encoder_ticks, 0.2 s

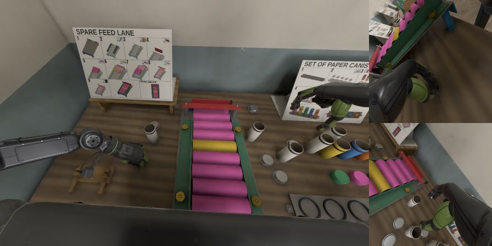R joints 125 97 -105 127 94 -71 7, 361 -350 293, 0 0 -100, 91 41 0, 70, tips 15 4 124, 24 89 125, 6 90 125, -10 40 66, -21 39 59. L joints 56 75 -93 122 95 -39 -57, 276 212 26, 0 0 -100, 0 100 0, 18, tips 15 -27 125, 24 -58 126, 6 -61 126, -10 -40 65, -21 -39 59. Torso joints 473. Base. Head 3 55. Camera 93 3 611, 57 3 -82, 5 -100 0
3466,3155,855,3494,3119,1237,2132,70,15,4,124,24,89,125,6,90,125,-10,40,66,-21,39,59,2683,2897,987,3441,3126,1604,1396,18,15,-27,125,24,-58,126,6,-61,126,-10,-40,65,-21,-39,59,473,0,0,2048,2081,2672

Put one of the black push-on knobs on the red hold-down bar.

3466,3155,855,3495,3119,1237,2132,71,14,4,124,24,90,125,6,89,125,-10,40,66,-21,39,60,2683,2897,987,3441,3127,1604,1396,3,17,-44,121,22,-49,123,5,-54,123,-10,-40,63,-20,-39,56,473,0,0,2048,2082,2672
